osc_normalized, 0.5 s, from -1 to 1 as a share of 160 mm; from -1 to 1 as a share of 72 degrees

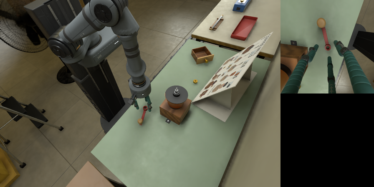R 418 -32 49, 0 -1 -100, -62 -78 1, 65. Base. Camera 754 -335 759, -46 40 -80, 78 61 -15

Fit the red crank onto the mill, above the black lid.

[-0.015, 0.030, -0.122, 0.000, 0.000, 0.000, 0.32, 0.000, 0.000, 0.000]
